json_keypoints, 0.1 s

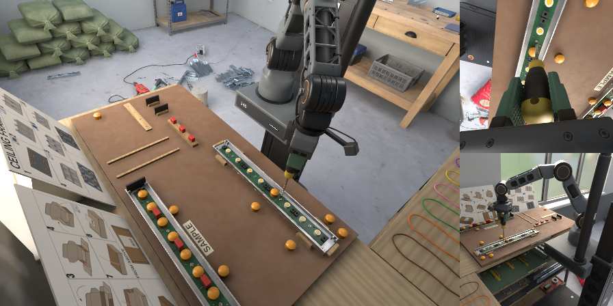R 393 359 212, 0 0 -100, 88 47 0, 31. Base. Camera 850 581 680, -50 -50 -71, -77 64 9
{"arm": {"points": [392.8, 359.7, 332.4, 370.3, 347.5, 212.4, 415.2, 371.2, 212.3]}, "base": [0.0, 0.0, 0.000]}

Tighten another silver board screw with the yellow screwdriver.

{"arm": {"points": [392.1, 359.0, 332.3, 381.0, 341.2, 212.3, 403.4, 376.2, 212.2]}}
